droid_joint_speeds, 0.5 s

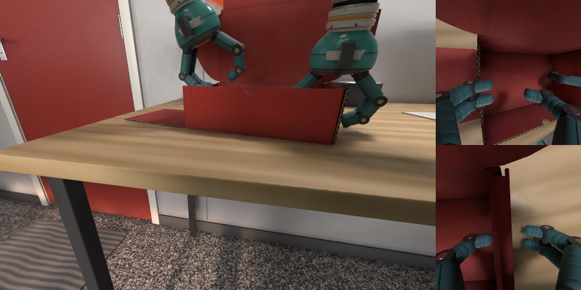R joints 111 63 -69 109 -98 90 -4, 537 -147 13, 16 -4 -99, -27 -96 0, 45, tips 0 -32 130, 12 30 130, -12 30 130. L joints 108 58 -56 95 -86 79 -46, 580 55 74, 12 -40 -91, -32 -88 34, 45, tips 0 32 129, 12 -31 131, -12 -30 130. Torso joints 292. Base. Camera 176 11 95, 93 11 -35, 12 -99 0

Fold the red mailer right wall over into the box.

[-0.02, 0.03, 0.00, 0.01, -0.01, -0.01, -0.02, 0.72, 0.000, 0.000, 0.000, 0.000, -0.017, 0.000, 0.000, -0.017, 0.000, 0.00, 0.00, 0.00, 0.00, 0.00, 0.00, 0.00, 0.61, 0.000, 0.000, 0.000, 0.000, 0.001, -0.002, 0.000, -0.002, 0.002, 0.000, 0.000, 0.000, 0.000]
